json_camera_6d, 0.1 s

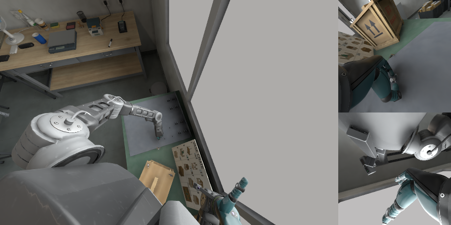R 181 207 249, 33 -83 -45, -31 35 -88, 96, tips 15 -12 123, 21 106 124, 4 106 125, -13 107 122. L -93 193 1002, 1 36 93, -19 -91 36, 14, tips 17 -27 106, 17 -67 108, 7 -43 74, -10 -40 66. Base. Head 45 69. Camera 1013, 0 -36 -93
{"right": {"position": [0.181, 0.207, 0.249], "rotation": [-0.892, -0.427, 0.148, -0.313, 0.349, -0.883], "gripper": 0.096, "thumb": [0.015, -0.012, 0.123], "index": [0.021, 0.106, 0.124], "middle": [0.004, 0.106, 0.125], "ring": [-0.013, 0.107, 0.122]}, "left": {"position": [-0.093, 0.193, 1.002], "rotation": [-0.981, 0.183, -0.057, -0.191, -0.914, 0.359], "gripper": 0.014, "thumb": [0.017, -0.027, 0.106], "index": [0.017, -0.067, 0.108], "middle": [0.007, -0.043, 0.074], "ring": [-0.010, -0.040, 0.066]}, "base": [0.000, 0.000, 0.000], "head": [0.784, 1.200]}

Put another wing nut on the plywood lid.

{"right": {"position": [0.181, 0.207, 0.249], "rotation": [-0.892, -0.428, 0.148, -0.313, 0.349, -0.883], "gripper": 0.096, "thumb": [0.015, -0.012, 0.123], "index": [0.021, 0.106, 0.124], "middle": [0.004, 0.106, 0.125], "ring": [-0.013, 0.107, 0.122]}, "left": {"position": [-0.095, 0.182, 1.003], "rotation": [-0.982, 0.183, -0.057, -0.191, -0.913, 0.360], "gripper": 0.014, "thumb": [0.017, -0.026, 0.106], "index": [0.017, -0.068, 0.108], "middle": [0.007, -0.043, 0.074], "ring": [-0.010, -0.040, 0.065]}, "base": [0.000, 0.000, 0.000], "head": [0.782, 1.200]}
